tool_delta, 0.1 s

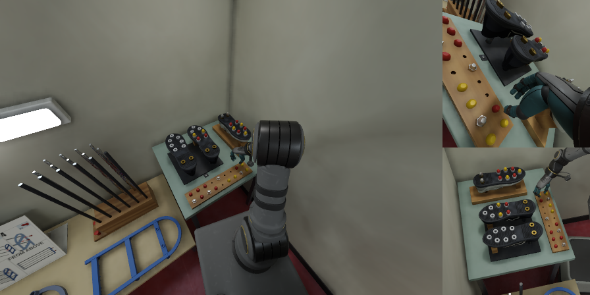R 83 621 460, -1 100 0, -78 0 62, 25, tips 13 21 105, 20 58 105, 5 58 105. Base. Camera 1490, 0 75 66, 100 0 0

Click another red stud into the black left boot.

R499497532501499501499t500500500i500500500m500500500
